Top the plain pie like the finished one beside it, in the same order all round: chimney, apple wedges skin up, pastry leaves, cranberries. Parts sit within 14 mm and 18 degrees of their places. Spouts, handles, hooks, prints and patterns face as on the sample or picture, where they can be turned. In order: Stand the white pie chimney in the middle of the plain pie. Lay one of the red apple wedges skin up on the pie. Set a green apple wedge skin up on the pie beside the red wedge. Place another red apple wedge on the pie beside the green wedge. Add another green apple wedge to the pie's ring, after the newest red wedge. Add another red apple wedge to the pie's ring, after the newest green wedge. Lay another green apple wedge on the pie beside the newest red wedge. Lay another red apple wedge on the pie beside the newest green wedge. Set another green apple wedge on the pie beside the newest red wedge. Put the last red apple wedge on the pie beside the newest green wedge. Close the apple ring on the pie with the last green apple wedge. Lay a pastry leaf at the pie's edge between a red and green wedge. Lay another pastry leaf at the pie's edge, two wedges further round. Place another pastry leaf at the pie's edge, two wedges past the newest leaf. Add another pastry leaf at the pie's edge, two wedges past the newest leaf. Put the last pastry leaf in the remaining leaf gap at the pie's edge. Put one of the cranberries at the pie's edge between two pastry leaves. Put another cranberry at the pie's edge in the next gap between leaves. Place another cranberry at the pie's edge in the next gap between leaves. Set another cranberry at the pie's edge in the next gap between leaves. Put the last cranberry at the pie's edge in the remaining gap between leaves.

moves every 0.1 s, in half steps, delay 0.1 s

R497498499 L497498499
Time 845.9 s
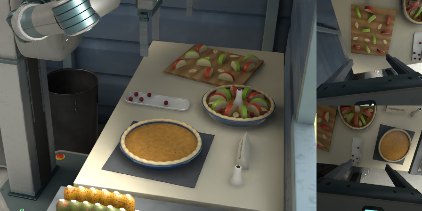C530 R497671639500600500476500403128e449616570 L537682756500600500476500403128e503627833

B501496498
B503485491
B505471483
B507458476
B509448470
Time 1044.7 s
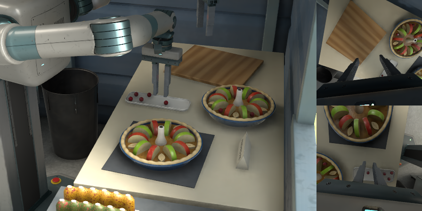C530 R507718645499600498406499533026e473632570 L547687715500600500533500405080e505645784

R519552576503512498500
R512546550502508496500
R506538527502506496500
R501524512
hold
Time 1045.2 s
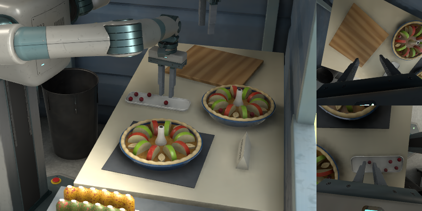C530 R511729661499600500409500542026e478640585 L549687718500600500533500406080e504645785

hold
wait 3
L496496498
L495496496
hold
hold
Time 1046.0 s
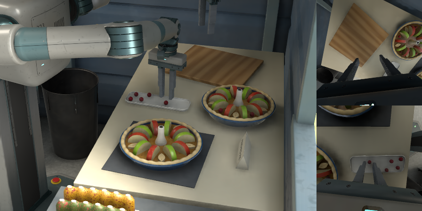C530 R511730661500600500409500542026e479641585 L549686718500600500533500406080e504645785

hold
R495512496
R493524493
R493530493
R495526496500500500497
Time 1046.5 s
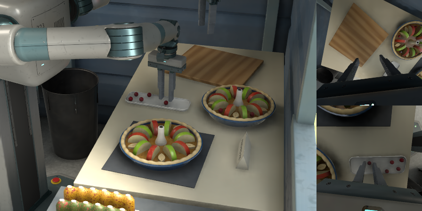C530 R511733661500600500409500542026e479642585 L549686718500600500533500406080e505645785

R496518498
R497510499500500500497
hold
R499500498500500500497
hold
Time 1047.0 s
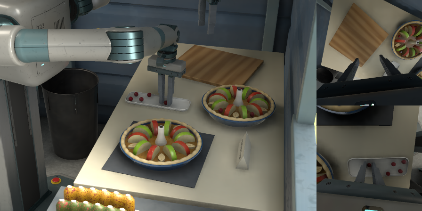C530 R511736660500600500409500542017e479645585 L549686718500600500533500406080e505645785

R497498499500500500497
hold
R497498499500500500497
hold
R497494499
R497476499
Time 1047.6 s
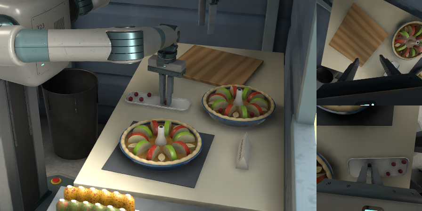C530 R511736660500600500409500542014e479645585 L549686718500600500533500406080e505645785

R498456497e495470496
R501442476502502499500
R504440449500504500500
R507448416500506500500
R510454392500510500500
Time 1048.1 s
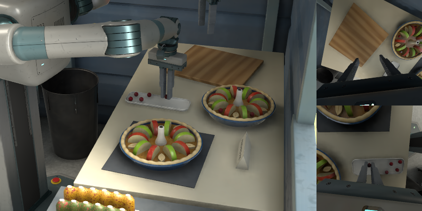C530 R511727655500600500410500543014e477639581 L549686718500600500533500406080e505645785

R512460377500514500500
R511462372500516500500
R511464372500518500500
R512466374500520500500
R514468373498522501500
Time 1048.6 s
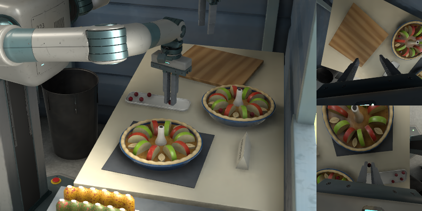C530 R514719629500600501415500553014e469634561 L549686718500600500533500406080e504645785

R513468371498524501500e451482427
R512470370498524501500
R511472372500524500500
R511476372500522500500
R513484371500522500500
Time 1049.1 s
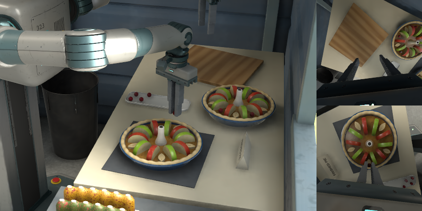C530 R518712601500600501426499567014e458631544 L549686718500600500533500406080e504645785

R513500371498520501500
R512516377497520499500
R508530393497516499500
R506534412499514498500
R504534437500510500500
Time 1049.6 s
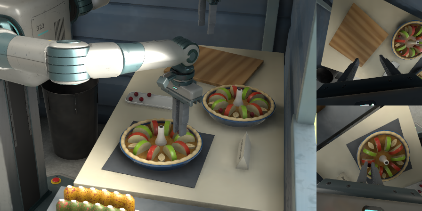C530 R521714577500600500436499576014e449634532 L549686718500600500533500406080e504645785

R502530460
R501520480
R499510491499502498500
hold
R497498499
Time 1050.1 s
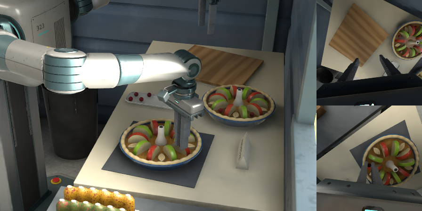C530 R522720568500600500439499580014e447638529 L549686718500600500533500406080e504645786

hold
hold
R499512496e505504504
R498526494
R494530502
R489526509
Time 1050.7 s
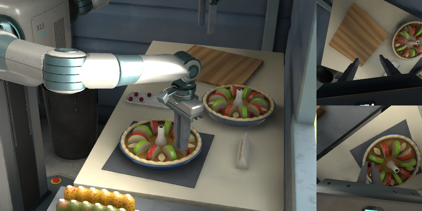C530 R522721568500600500440500580014e447638529 L549686718500600500533500406080e504645785

R489522509
R492522506
R496520501
R497514499
hold
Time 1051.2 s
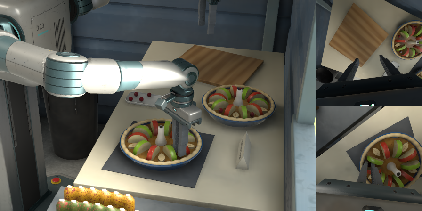C530 R521727569500600500440500580014e448641529 L549686718500600500533500406080e504645785

R498500501500500500504
hold
hold
hold
hold
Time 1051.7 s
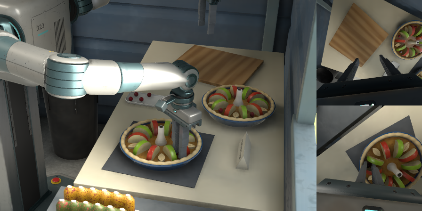C530 R521728570500600500440500580018e448641529 L549686718500600500533500406080e504645785

hold
R497484499
R497466499
R497450499
R494442502
R489438517500498500500
R483436540500496500500
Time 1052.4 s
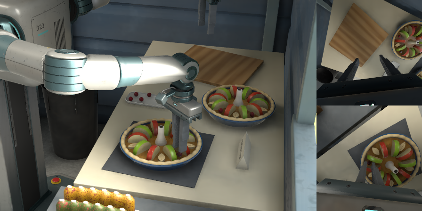C530 R521722570500600500440500580018e447638529 L549686718500600500533500406080e504645785

R472448574500492500500
R465464598500490500508e520468530
R458482614500486500500e527474537
R456492618500482500500
R456502621501480502500
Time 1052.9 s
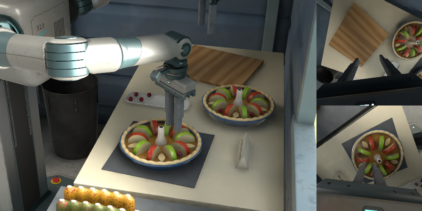C530 R515712585500600500435500576026e449630533 L549686718500600500533500406080e504645786

R455508619501478502500
R455514619503476501500
R455520619502474499500
R456524618502474499500
R456526618500472500500e552508574
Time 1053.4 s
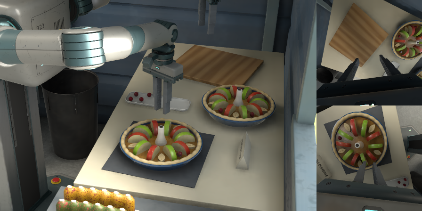C530 R506714612500600500423500564026e458629544 L549686718500600500533500406080e504645785

R457526620501472502500e552510578
R457526620501474502500e551512584
R456528618503476501500e548516586
R455530617502476499500
R457532615502478499500
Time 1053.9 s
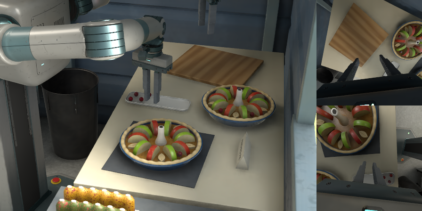C530 R497720638500600500412500547026e469631561 L549686718500600500533500406080e504645785

R460534609500478500500
R465534595500482500500
R470530580502486499500
R478526560502490499500
R483520543502492499500
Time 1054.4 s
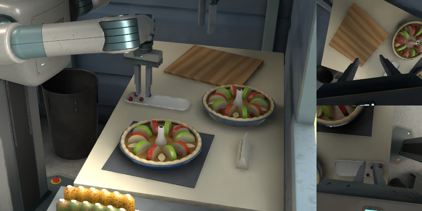C530 R490727659500600499406500534026e477635581 L549686718500600500533500406080e505645785

R488512522
R494504509
hold
hold
hold
hold
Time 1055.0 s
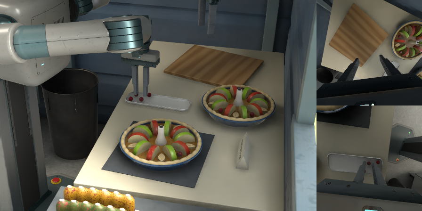C530 R488731666500600500405500530026e478637586 L549686718500600500533500406080e505645785

hold
R500512500
R500522500
R500528500
R499524498500500500497
R497518499500500500496
R497510499
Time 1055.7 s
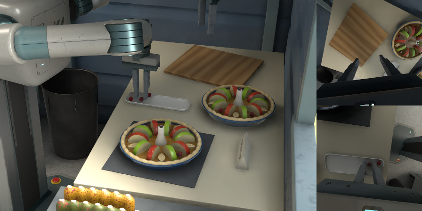C530 R488734666500600500405500530024e479640586 L549686718500600500533500406080e505645785

R497504499500500500497
hold
R497498499500500500497
hold
R497498499502500499497
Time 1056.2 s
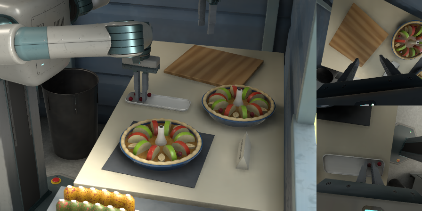C530 R488736666500600500405500530016e479641586 L549686718500600500533500406080e505645785

hold
hold
R499476498
R499456496
R510440479500498500500
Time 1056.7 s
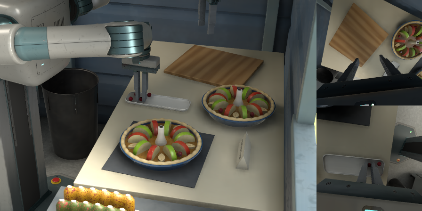C530 R488736666500600501405500530014e479641586 L549686718500600500533500406080e505645785

R522442457498494501500
R538448431500490500500
R552456408500484500500
R558464396500480500500
R561470390500476500500
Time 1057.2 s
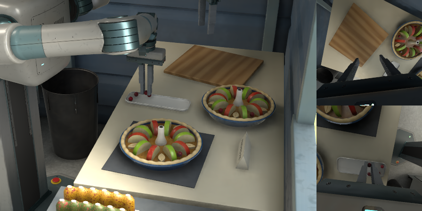C530 R493725658500600500404500526014e475635576 L549686718500600500533500406080e505645785

R561474390500472500500e470498426
R563478388499468498500
R562480391499466498500
R561484390500466500500
R563486388498466501500
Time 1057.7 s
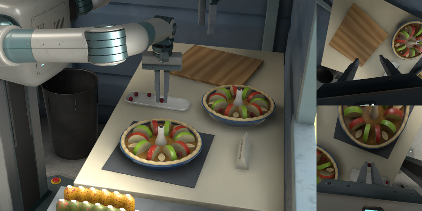C530 R508719632500600501400500504014e468634558 L549686718500600500533500406080e504645785

R563490388499466498500
R561494390499468498500
R559498393499470498500
R554500404499474498500
R545504420499478498500
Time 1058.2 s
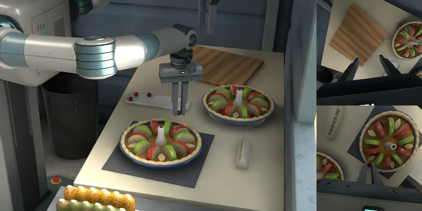C530 R522717609500600501402500479014e463638548 L549686718500600500533500406080e504645785

R532510440499484498500
R521514459499488498500
R510510479
R503504491
hold
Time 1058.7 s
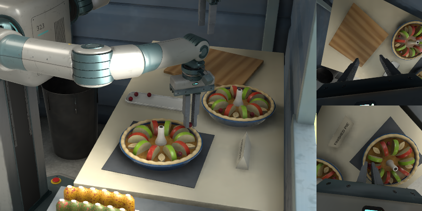C530 R529719596500600501405500468014e462642545 L549686718500600500533500406080e504645785

hold
hold
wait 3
R505504504
R511510509
R511524509
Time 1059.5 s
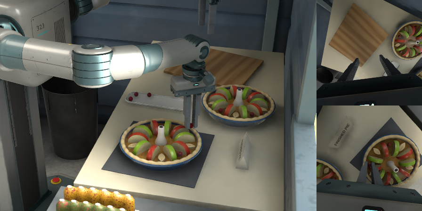C530 R530720596500600500406500467014e462642545 L549686718500600500533500406080e504645785

R503530505e511514512
R494526499500500500500
R488516496
R484506494
R484502494
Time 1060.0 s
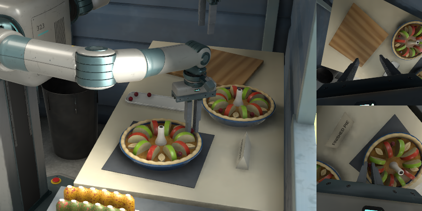C530 R531725597500600500406500467014e463644546 L549686718500600500533500406080e504645785

R484498494
R484498494
R488504496
R493510497
R496512498
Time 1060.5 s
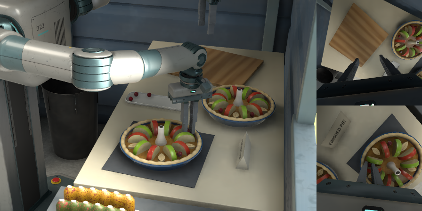C530 R528726596500600500406500467014e461644544 L549686718500600500533500406080e504645785

R497510499
R497508499
R497506499
R497504499
R497502499500500500504
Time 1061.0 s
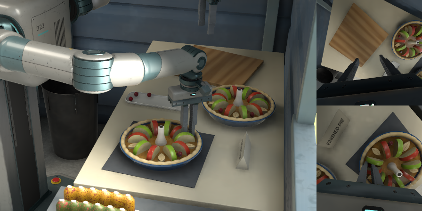C530 R528728596500600500406500467014e462646544 L549686718500600500533500406080e504645785

hold
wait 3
R497496499
hold
hold
hold
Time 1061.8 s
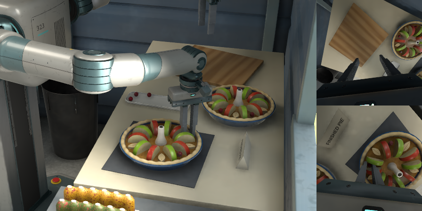C530 R528729596500600500406500467018e462646544 L549686718500600500533500406080e504645785

R497482499
R497466499
R497448499
R495442503
R479446523500498500500
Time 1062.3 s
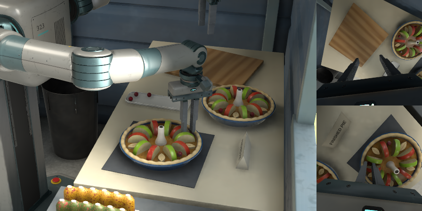C530 R528723596500600500406500467018e461643544 L549686718500600500533500406080e504645785

R463458549500494500500
R443478577500488500500
R431492594500482500508
R423504604500476500500e518488531
R421508608500472500500
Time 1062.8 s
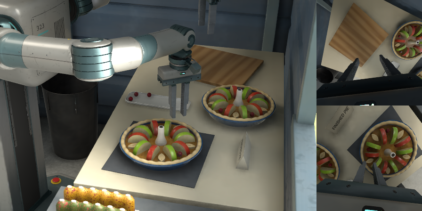C530 R520717607500600500408500462026e462638546 L549686718500600500533500406080e504645785

R419510609501468502500
R419512609501466502500
R421514608501464502500
R420516607501464502500
R420518607501462502500
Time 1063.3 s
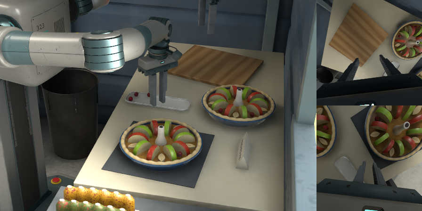C530 R502720633500600500421500439026e467637556 L549686718500600500533500406080e504645785

R420522607502464499500
R423528604502466499500e536514582
R425530600500468500500e534518588
R435530589501472502500e529518579
R443530577501476502500
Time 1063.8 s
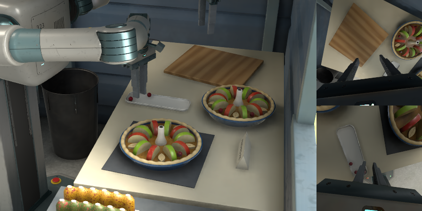C530 R487725654501600500438500422026e475639572 L549686718500600500533500406080e504645785

R457526558503482501500
R469522540502488499500
R480514521
R489506509500498500500
hold
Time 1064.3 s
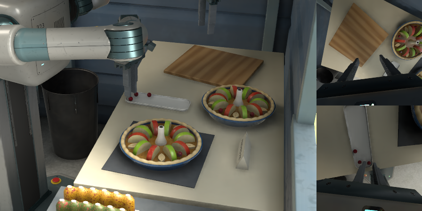C530 R478731667500600500449500414026e479643584 L549686718500600500533500406080e505645785

hold
hold
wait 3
R499508498
R501518497
R501524497
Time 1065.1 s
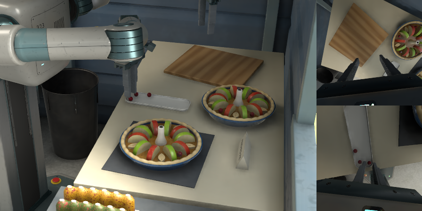C530 R478731667500600500449500414026e479643585 L549686718500600500533500406080e505645785

R499522498500500500497
R496516498500500500496
hold
R497502499500500500497
hold
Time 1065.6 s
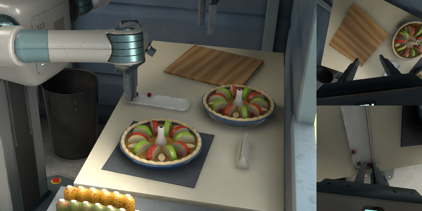C530 R478735667500600500449500414019e479646585 L549686718500600500533500406080e505645785

R499500498500500500497
hold
R497498499502500499497
R497498499
hold
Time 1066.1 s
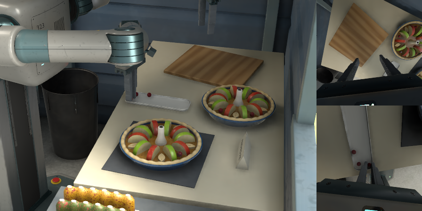C530 R478736667500600500449500414014e479646585 L549686718500600500533500406080e505645785

R497494499
R497478499
R499456496
R509442477500496500500
R519440453500492500500
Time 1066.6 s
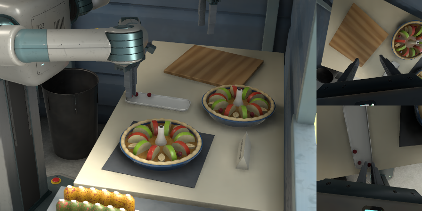C530 R478731666500600501449501414014e479644584 L549686718500600500533500406080e505645785

R537446425500486500500
R548456403500478500500
R555464388500472500500
R558468385500468500500
R556472383497464499500e458490412
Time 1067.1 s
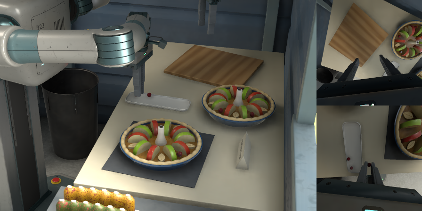C530 R488721648500600501462501408014e473639568 L549686718500600500533500406080e505645785

R556476383497462499500
R558480385499462498500
R554484387499464498500
R549490397499466498500
R542496412499470498500
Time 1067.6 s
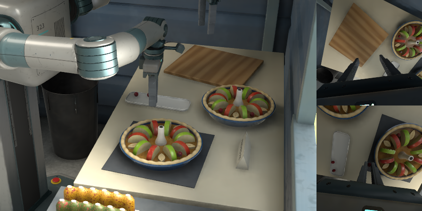C530 R500717626500600501486501401014e464638549 L549686718500600500533500406080e504645785

R532506436500478500500
R520514458500484500500 L497498499
R509514477
hold
R498500497499500498500
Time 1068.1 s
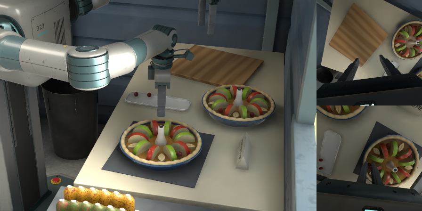C530 R507719612500600501503501400014e459642542 L549686718500600500533500406080e504645785

R497498499
hold
hold
R497518502
R496534505
R497540495
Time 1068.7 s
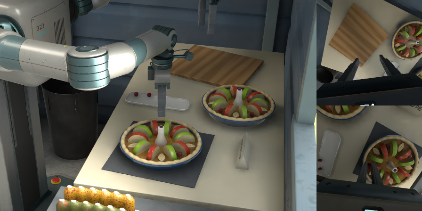C530 R507719612500600500502500400014e459642542 L549686718500600500533500406080e504645785

R497530485e499516496
R497522485
R498516489
R498514497
R499510498
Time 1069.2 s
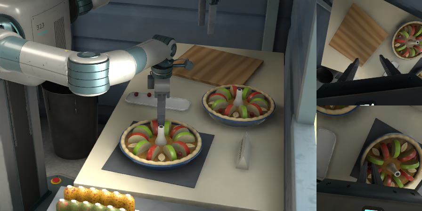C530 R507726611500600501502501400014e459646541 L549686718500600500533500406080e504645785

hold
R497502499500500500504
hold
hold
hold
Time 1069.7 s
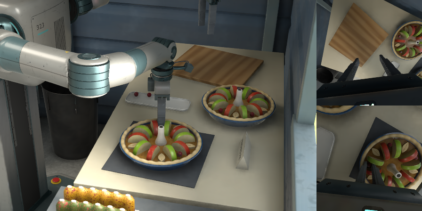C530 R507728611500600500502500400018e459647541 L549686718500600500533500406080e504645785

R497482499
R497466499
R497450499
R496446501500504500500
R491452516500516500500
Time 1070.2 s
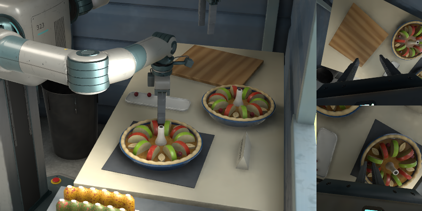C530 R507722611500600500502500400018e459644541 L549686718500600500533500406080e504645785

R485466532500532500500
R478482553500542500500
R472494569500546500508e527484544
R470502580500546500500
R466506583500546500500
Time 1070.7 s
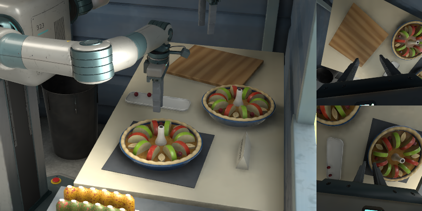C530 R503717620500600500477500403026e461639545 L549687718500600500533500406080e504645785

R467508584500546500500
R466510583500548500500
R467510584500548500500
R467510584502548499500
R466512585503546501500
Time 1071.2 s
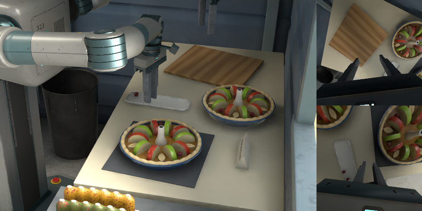C530 R496720639500600499444499417026e469637558 L549686718500600500533500406080e505645785

R465512584503546501500
R466516583501546502500e528500575
R466518583500548500500
R468520582500548500500
R468522579502548499500
